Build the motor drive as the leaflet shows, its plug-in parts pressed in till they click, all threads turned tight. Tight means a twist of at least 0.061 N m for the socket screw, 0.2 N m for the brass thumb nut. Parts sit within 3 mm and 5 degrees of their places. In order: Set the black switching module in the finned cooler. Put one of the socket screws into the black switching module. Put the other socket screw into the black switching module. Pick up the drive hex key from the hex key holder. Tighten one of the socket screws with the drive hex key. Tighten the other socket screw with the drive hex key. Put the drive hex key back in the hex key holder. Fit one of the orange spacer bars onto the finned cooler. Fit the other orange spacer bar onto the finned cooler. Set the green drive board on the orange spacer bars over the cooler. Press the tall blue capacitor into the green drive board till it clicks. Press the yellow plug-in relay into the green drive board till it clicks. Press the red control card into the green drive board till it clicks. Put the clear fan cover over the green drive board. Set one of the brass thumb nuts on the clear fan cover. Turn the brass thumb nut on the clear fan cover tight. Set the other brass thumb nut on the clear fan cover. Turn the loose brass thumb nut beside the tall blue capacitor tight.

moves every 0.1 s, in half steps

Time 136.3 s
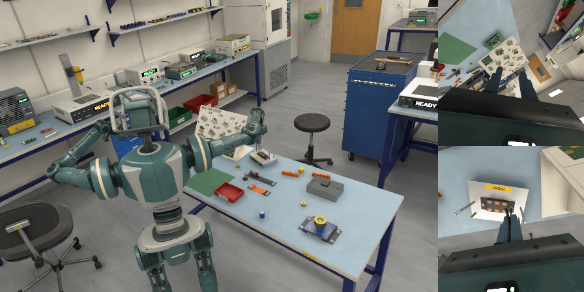C530 R534750678500600500424500565003e516694606 L358688641549554568474435571036e283690557

hold
hold
hold
hold
R500506500500536500500
R500506500500566500500
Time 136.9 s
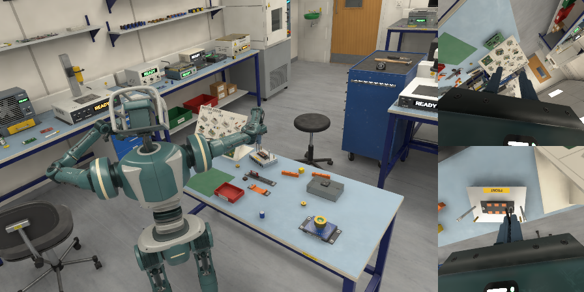C530 R534750678500600500440500580003e516693606 L358688641549554568474435571036e283690556

R500506500500552500500
hold
R500506500500504500500
hold
hold
R500506502500528500500
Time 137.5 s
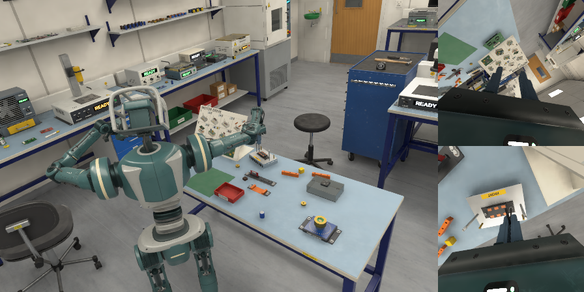C530 R534750678500600500453500588003e516694605 L358688641549554568474435571036e283690556

R500506502500550500500
R500506502500540500500
hold
hold
hold
hold
